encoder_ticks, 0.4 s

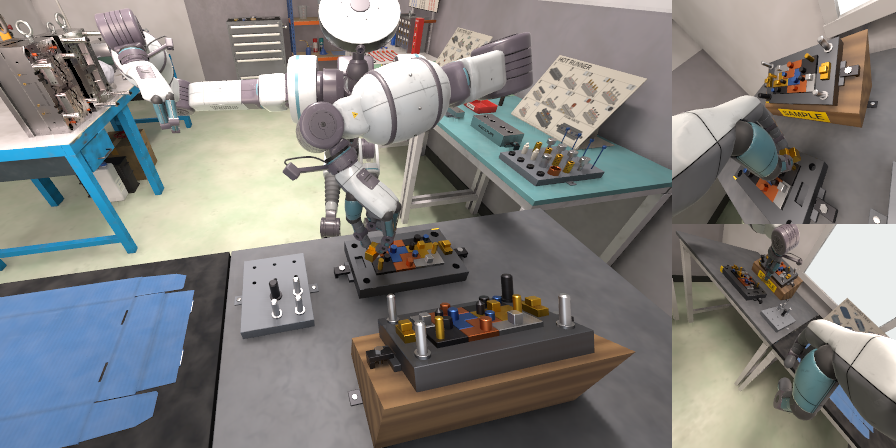R joints -18 79 92 117 111 -90 -12, 481 -515 246, 0 0 -100, 82 57 0, 10, tips 24 37 133, 26 80 136, 9 54 93. L joints 149 14 -107 88 80 -107 126, 814 6 139, 3 8 -100, -50 -86 -8, 0, tips 21 -43 152, 24 -75 154, 8 -50 84. Torso joints 278. Base. Camera 1270 -65 573, -77 -1 -64, 0 100 -1
1848,2947,3090,3383,3310,1028,1914,10,24,37,133,26,80,136,9,54,93,3742,2208,835,3046,2957,825,3482,0,21,-43,152,24,-75,154,8,-50,84,278,0,0,2048

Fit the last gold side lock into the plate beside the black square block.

1848,2947,3089,3384,3310,1029,1913,10,24,37,133,26,79,136,9,54,92,3760,2147,789,2967,3090,762,3636,0,22,-56,148,26,-62,150,8,-50,84,279,0,0,2048
